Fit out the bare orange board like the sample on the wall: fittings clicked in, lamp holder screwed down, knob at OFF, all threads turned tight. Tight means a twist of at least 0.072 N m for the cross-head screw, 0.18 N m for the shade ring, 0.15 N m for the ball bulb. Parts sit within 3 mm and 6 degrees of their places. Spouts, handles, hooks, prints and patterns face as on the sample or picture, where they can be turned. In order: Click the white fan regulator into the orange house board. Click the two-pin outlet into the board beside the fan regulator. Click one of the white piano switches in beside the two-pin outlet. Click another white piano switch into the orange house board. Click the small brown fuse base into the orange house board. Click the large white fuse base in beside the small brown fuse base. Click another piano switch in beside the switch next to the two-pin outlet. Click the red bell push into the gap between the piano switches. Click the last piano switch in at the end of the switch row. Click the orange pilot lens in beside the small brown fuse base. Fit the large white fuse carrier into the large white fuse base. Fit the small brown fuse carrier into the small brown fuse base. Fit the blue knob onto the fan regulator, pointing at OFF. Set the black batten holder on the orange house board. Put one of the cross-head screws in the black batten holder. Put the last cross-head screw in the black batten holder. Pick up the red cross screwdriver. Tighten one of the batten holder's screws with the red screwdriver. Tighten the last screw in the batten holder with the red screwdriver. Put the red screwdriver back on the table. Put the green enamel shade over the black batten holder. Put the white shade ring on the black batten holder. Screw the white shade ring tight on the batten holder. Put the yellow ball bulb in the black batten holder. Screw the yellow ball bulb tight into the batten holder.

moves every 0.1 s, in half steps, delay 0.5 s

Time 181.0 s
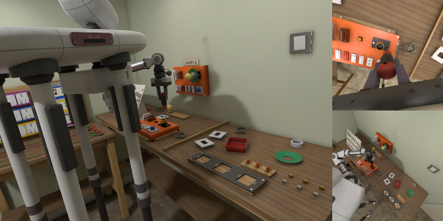C515 R484556545500600500577500436031e396517552

R500506500
R500506500500502500500
hold
R500498500
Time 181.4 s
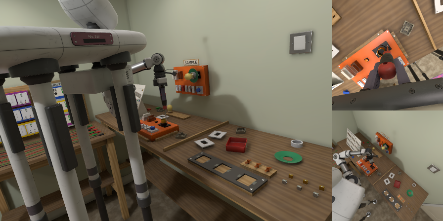C515 R484556545500600501508501400031e398525556

R501492503498494499500
R502492501498454499500e492468488
R501496498500410500500e485446478
R501498498502388501500
R500500500500384500500
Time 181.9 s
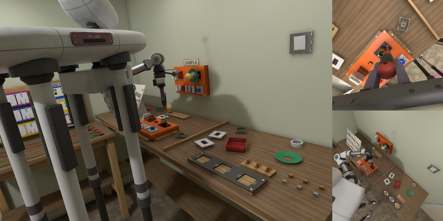C515 R484556545500600501502501400031e399525556

R500500500498382499500e486436466
R500498500498382499500e491454475
R502498501500382500500e498478488
R502500501500384500500e501496498
